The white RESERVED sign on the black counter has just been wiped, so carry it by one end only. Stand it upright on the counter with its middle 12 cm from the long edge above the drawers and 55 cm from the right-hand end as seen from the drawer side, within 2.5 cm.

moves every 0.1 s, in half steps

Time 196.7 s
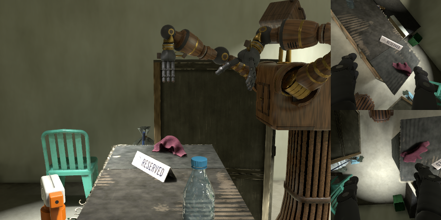C509 R504525664500600500499500400126t500425645i523574647m500574647r477574647e577496698 L568519571439573469431471566126t500576645i523426647m500426647r477426647e673483541

Lt500499500i500501500m500501500r500501500
L490498499507498501500t500491500i500509500m500509500r500509500
L474498498518496501500t500488500i500512500m500512500r500512500
L457502496528494499500t500489500i500511500m500511500r500511500
R500500500 L440504494540492499500t500491500i500511500m500511500r500511500
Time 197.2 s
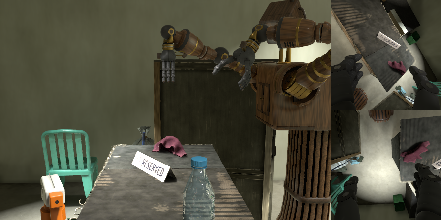C509 R504525665500600500499500400126t500425645i523574647m500574647r477574647e577497698 L562519570440577477429463559111t500565645i523437647m500437647r477437647e670483540

L428510493550488500500t500493500i500511500m500511500r500511500
L418516492557486501500t500494500i500511500m500511500r500511500
L415524489561486502500t500494500i500511500m500511500r500511500
L413530488562484503500t500493500i500504500m500504500r500504500
L418534489564484505500t500492499i500504500m500504500r500504500
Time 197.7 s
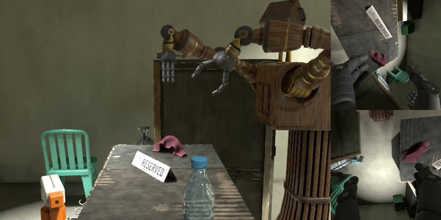C509 R503525665500600500499500400126t500425645i523574647m500574647r477574647e577496698 L539525568441579512423439522088t500557646i523452647m500452647r477452647e656487535

L423538489562482506500t500491499i500503500m500503500r500503500
L429542488562482506500t500499500i500502500m500502500r500502500
L434542488561480508500t500491501i500508500m500508500r500508500
L440540485560478509500t500497500i500501500m500501500r500501500
L447540483561476511500t500493500i500503500m500503500r500503500
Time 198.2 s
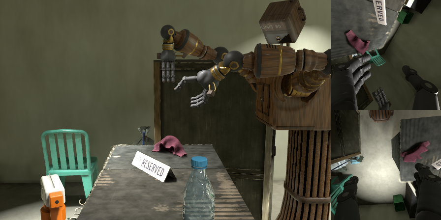C509 R503525665500600500499500400126t500425645i523574647m500574647r477574647e577496698 L518537565429554545430439463073t500548646i523457647m500457647r477457647e645504529

L453538480558472511500t500485498i500506499m500506499r500506499
L457534476558470511500t500500499i500498500m500498500r500498500
L462530473556470511500
L466528471556468511500e500580494
L475522471547470508500t500504500e501554499
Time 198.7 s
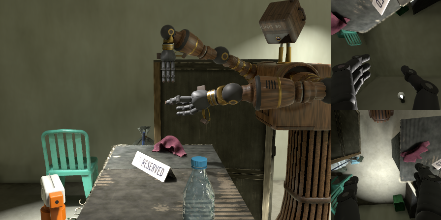C509 R503525665500600500499500400126t500425645i523574647m500574647r477574647e577496698 L507546557412521542453466418073t500546645i523455647m500455647r477455647e644528525

Re499504499 L482516475537476504500e500524500
L489512479531478505500e501518501
R504498501 L494512478528478505500e501534499
Re499502501 L490516469537472504500e504556504
L486522462547466503500
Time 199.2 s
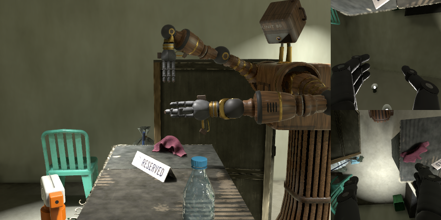C509 R504525664500600500500500400126t500425645i523574647m500574647r477574647e577496698 L504550548403506523476496403074t500547645i523455647m500455647r477455647e645538525

L484526461548464501500e502586513
L489524462547464500500
Re501496501 L494526462547464497500
L500528462551462495500
L502532463552462494500
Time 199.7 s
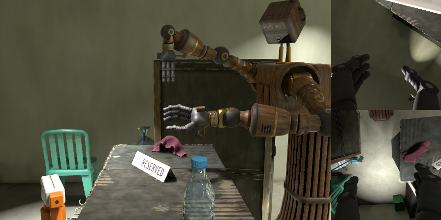C509 R503525664500600500499500400126t500425645i523574647m500574647r477574647e577496698 L501557538400504493508538408074t500547645i523455647m500455647r477455647e644557529

L502534463552462491500
L500536467553464487500
L501536476553466484500
L498534482553466481500
R501498501 L498530485553468478500
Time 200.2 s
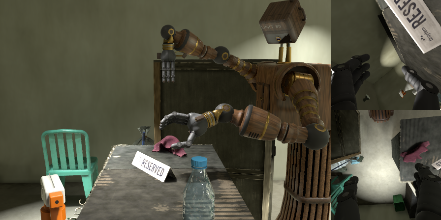C509 R504525664500600500499500400126t500425645i523574647m500574647r477574647e577496698 L501569529411531467544576452074t500547645i523455647m500455647r477455647e637572537

L497526486553470475500
L495524487554472474500
L494520486553474473500
L497514483553474473500
L499510483553474470500
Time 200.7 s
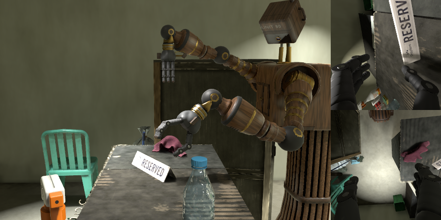C509 R504525665500600500499500400126t500425645i523574647m500574647r477574647e577495698 L500575525432568472569572507074t500547645i523455647m500455647r477455647e618576545

R501498499 L501510482551476468500
L501510482551478468500
L505512483551478468500
L511510488546480471500
L514508494537484475500
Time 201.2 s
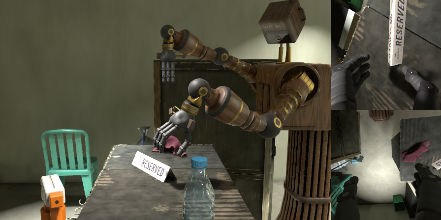C509 R503525664500600500500500400126t500425645i523574647m500574647r477574647e577497698 L502579522459591500580536549074t500547645i523455647m500455647r477455647e598565552

L513508501529488481500
L509506503521492487500
L506504503512496490500
R500500500 L504502501505498494500
hold
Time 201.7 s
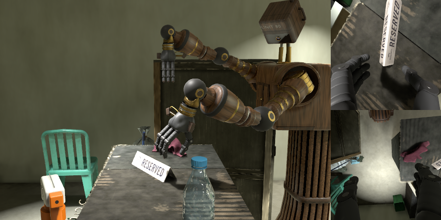C509 R503525664500600500499500400126t500425645i523574647m500574647r477574647e577497698 L504580523468594512580519557074t500547645i523455647m500455647r477455647e592558554

hold
hold
hold
L500502500t500499500i500501500m500501500
L496512502t500495500i500505500m500505500r500505500
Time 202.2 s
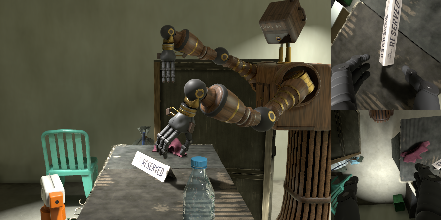C509 R503525664500600500499500400126t500425645i523574647m500574647r477574647e577497698 L504581522468594512580520557074t500547645i523455647m500455647r477455647e592558554

L492524506
L485538510t500495500
L481548512t500498500i500501500m500501500r500501500
L479552511t500490499i500505499m500505499r500505499
L482550508t500497500i500502500m500502500r500502500
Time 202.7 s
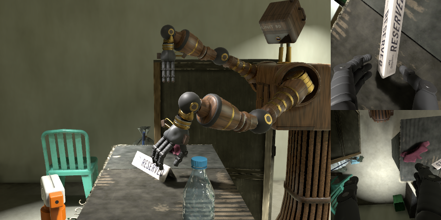C509 R503525664500600500499500400126t500425645i523574647m500574647r477574647e577497698 L499593525468594512580520557061t500539645i523461647m500461647r477461647e591561557

L487538505t500491499i500505499m500505499r500505499
L493524504t500503500i500499500m500499500r500499500
L497510503i500499500m500499500r500499500
hold
L503496500
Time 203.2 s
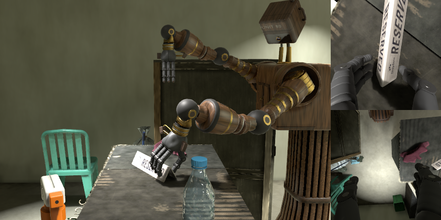C509 R504525664500600500500500400126t500425645i523574647m500574647r477574647e577497698 L498598525468594512580520557061t500540644i523461646m500461646r477461646e590562558

Re504486501 L499498501
L496500504
Re500500500 L497500503
hold
hold
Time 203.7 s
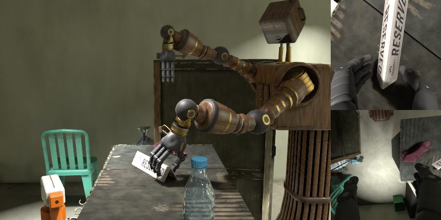C509 R503525665500600500499500400126t500425645i523574647m500574647r477574647e577496698 L497598526468594512580520557062t500540644i523461646m500461646r477461646e589562559

hold
hold
L506498497
L507498496
Re499506499 L506498497
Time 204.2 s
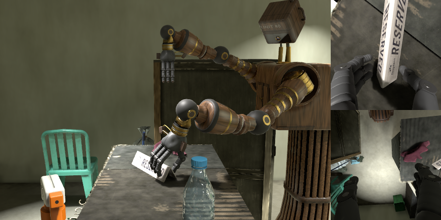C509 R503525665500600500499500400126t500425645i523574647m500574647r477574647e577495698 L498598526468594512580520557062t500540644i523461646m500461646r477461646e590563558

hold
L501496501
Re500502500 L500498500
R499502499 L501500499
hold
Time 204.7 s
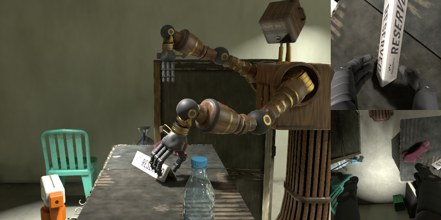C509 R503525664500600500499500400126t500425645i523574647m500574647r477574647e577496698 L498598525468594512580520557062t500540644i523461646m500461646r477461646e590563558

Lt500495500i500505500m500505500r500505500
hold
Li500505500m500505500r500505500
L497500503t500495500i500505500m500505500r500505500
Re501498501 Lt500496500i500505500m500505500r500505500
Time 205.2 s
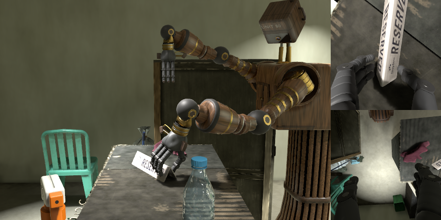C509 R503525664500600500499500400126t500425645i523574647m500574647r477574647e577496698 L498598525468594512580520557051t500535645i523467647m500467647r477467647e590563558

R501498501 Lt500496500i500505500m500505500r500505500
Lt500496500i500505500m500505500r500505500
Re506486500 L504498498t500496500i500505500m500505500r500505500
L504498498t500496500i500505500m500505500r500505500
L500498503t500496500i500505500m500505500r500505500
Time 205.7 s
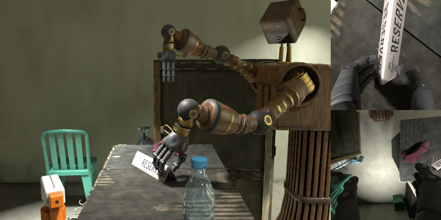C509 R504525664500600500500500400126t500425645i523574647m500574647r477574647e578495698 L499598525468594512580520557040t500531645i523473647m500473647r477473647e590563558

Lt500496500i500505500m500505500r500505500
Lt500496500i500505500m500505500r500505500
L499500501t500496500i500505500m500505500r500505500
Lt500501500i500505500m500505500r500501500
Lt500501500i500505500m500505500
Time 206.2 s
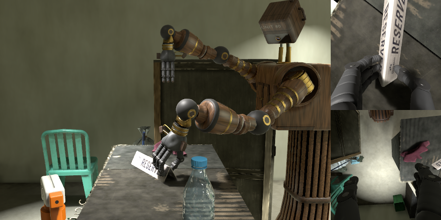C509 R503525665500600500499500400126t500425645i523574647m500574647r477574647e577495698 L498598526468594512580520557030t500528645i523481647m500480647r477478647e590563558

Li500505500m500505500r500499500
R503498497 L504498498i500505500m500499500
Li500505500m500499500
L503500497i500505500
Lt500497499i500501499m500503499r500502499
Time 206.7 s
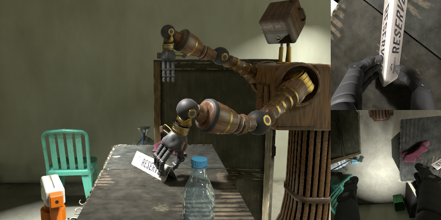C509 R503525664500600500499500400126t500425645i523574647m500574647r477574647e577497698 L498598526468594512580520557031t500529645i523485647m500481647r477477647e590563558

Lt500494499i500502499m500505499r500504499
L501500499t500490498i500503498m500507498r500505499
L503500503500498500500t500491498i500504498m500505499
Re503494500 L505500513500494500500i500505498m500505499r500504499
L507500525500488500500
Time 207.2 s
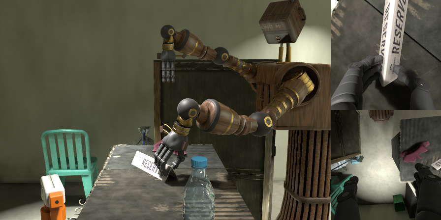C509 R503525664500600500500500400126t500425645i523574647m500574647r477574647e577497698 L498598526468594511578520559027t500527644i523485646m500482647r477479646e591564558

L511500538500482500500m500506498
L514500546500480500500
L516500550501478501500
L516500545503480500500
L513500534501484499500
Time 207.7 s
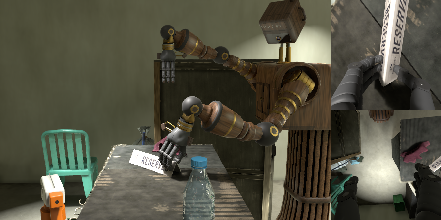C509 R504525664500600500499500400126t500425645i523574647m500574647r477574647e577496698 L502598538466594505566520573026t500526644i523486646m500483647r477479646e598575558

Re497506500 L506500522500490500500
L503500511
hold
hold
hold
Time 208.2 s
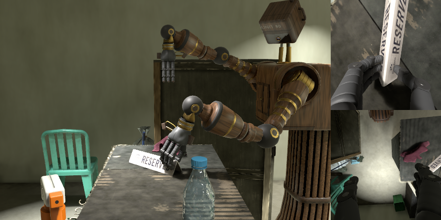C509 R503525664500600500499500400126t500425645i523574647m500574647r477574647e577496698 L503598541466594504563520575026t500526644i523486646m500483647r477479646e599577559

L500498500t500496499i500503499m500503499r500503499
Re506488500 L500496500t500499500i500501500m500501500r500501500
R503498500 L501484499t500501500i500499500m500499500r500499500
L501470499500498500500t500502500i500497500m500497500r500497500
R499500504 L497458503t500506500i500491500m500492500r500493500
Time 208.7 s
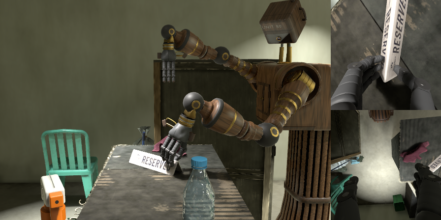C509 R504525664500600500500500400126t500425645i523574647m500574647r477574647e577496698 L504594540466594504562520576027t500527644i523485646m500482647r477479646e599575559

L496452504500500500500t500510500i500482500m500485500r500489500
L499458501t500507500r500490500
L501470499t500504500
L503484497i500495500
hold
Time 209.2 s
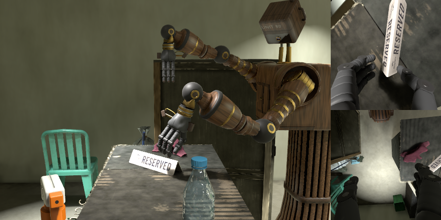C509 R504525665500600500499500400126t500425645i523574647m500574647r477574647e578495698 L503585541466594504562519576049t500535645i523468646m500467647r477467646e595572559

R499500499 L504500498
R499500499
L500500500
hold
hold
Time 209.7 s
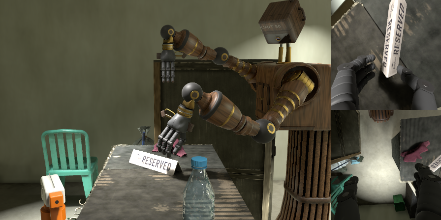C509 R503525665500600500499500400126t500425645i523574647m500574647r477574647e577497698 L503585541466594504562519576050t500535645i523467646m500467647r477467646e595572559

R504498501 L503496500
R501500499 L501498499
hold
L499500499
hold
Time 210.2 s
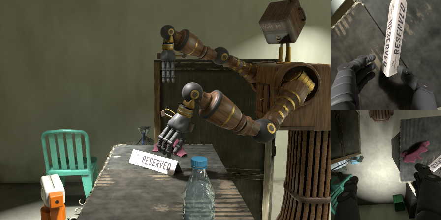C509 R503525664500600500500500400126t500425645i523574647m500574647r477574647e577497698 L503585540466594504562519576050t500535645i523467646m500467647r477467646e595571558

hold
R501498501
R500498503
L500494500500502503500t500492500i500508500m500508500r500508500
L503484497503506508500t500489500i500512500m500512500r500512500
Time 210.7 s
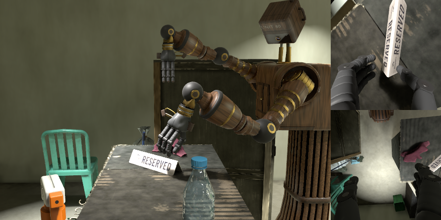C509 R503525665500600500499500400126t500425645i523574647m500574647r477574647e577497698 L502584541464593504563520575044t500532645i523470646m500470647r477470646e595571558

L507470493508508512500t500489500i500512500m500512500r500512500
R506498497e508482500 L512458487511512518500t500489500i500512500m500512500r500512500
R507496498 L516448482511514524500t500489500i500505500m500505500r500505500
R503496503 L516446482512516525500t500496500i500505500m500505500r500505500
L513452480512518525500t500496500i500504500m500504500r500504500
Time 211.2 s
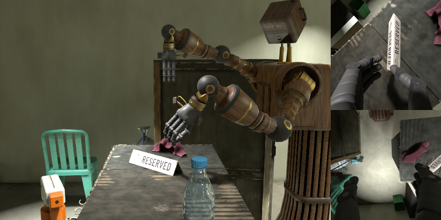C509 R504525664500600500500500400126t500425645i523574647m500574647r477574647e578494698 L506572536448584518567526569019t500519645i523483647m500483647r477483646e606567547

L516460471512516525500i500502500m500502500r500502500
L523480464514516524500t500491497i500505498m500505498r500505498
L530508462515518525500t500498500i500501500m500502500r500501500
L529530466514516526500t500492498i500505499m500505499r500504499
L523546472514516526500t500500501i500499500m500500501r500499500
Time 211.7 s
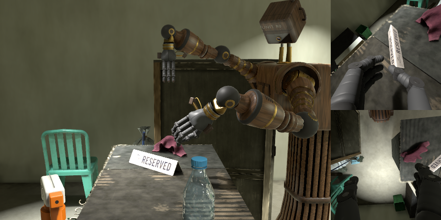C509 R504525665500600500499500400126t500425645i523574647m500574647r477574647e578495698 L511571529436568535570534562010t500514644i523486646m500487646r477486646e625561535

R497502500 L514558483512516525500t500495498i500503499m500503499r500503499
R496502502 L505562488512516525500t500504502i500498501m500498501r500499501
L503558491512516525500r500499501
L504554496514514524500t500504502
R503498500 L504546498511512521500
